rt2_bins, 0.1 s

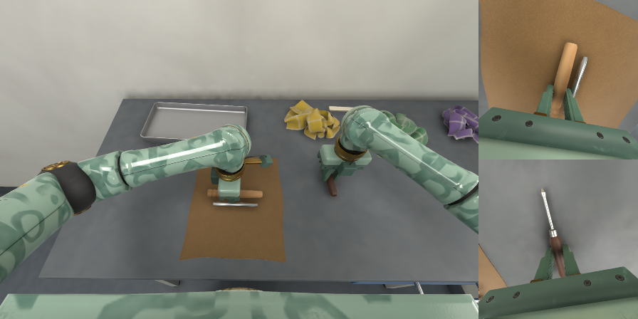R 439 -263 877, 0 0 -100, 0 -100 0, 19. L 384 21 877, 0 0 -100, -100 3 0, 21. Base. Head 0 55. Camera 120 0 1418, 57 0 -82, 0 -100 0

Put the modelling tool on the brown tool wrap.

0 128 128 128 128 128 128 224 128 128 128 128 128 128 171 128 128 128 128 128
